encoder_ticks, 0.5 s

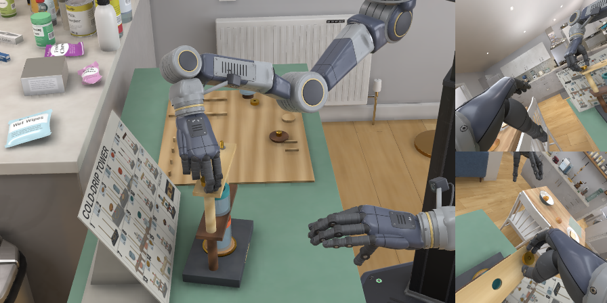R joints 20 75 23 39 12 -103 -72, 634 -380 273, -2 -2 -100, 67 74 -3, 34, tips 15 22 124, 23 71 125, 6 71 125, -10 40 66, -22 39 59. L joints 5 63 -36 39 107 -47 -67, 712 -67 288, 26 -68 -69, -43 56 -71, 96, tips 15 12 123, 21 -106 124, 4 -106 125, -13 -107 122, -28 -104 102. Torso joints 622. Base. Camera 1501 203 1013, -72 -44 -54, -50 86 -3
2280,2902,2309,2490,2190,875,1224,34,15,22,124,23,71,125,6,71,125,-10,40,66,-22,39,59,2099,2764,1639,2488,3260,1518,1285,96,15,12,123,21,-106,124,4,-106,125,-13,-107,122,-28,-104,102,622,0,0,2048

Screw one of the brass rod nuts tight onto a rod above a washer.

2313,2969,2292,2341,2214,867,1092,31,15,24,124,23,69,125,6,68,125,-10,41,65,-21,39,59,2099,2764,1639,2488,3260,1518,1285,96,15,12,123,21,-106,124,4,-106,125,-13,-107,122,-28,-104,102,622,0,0,2048
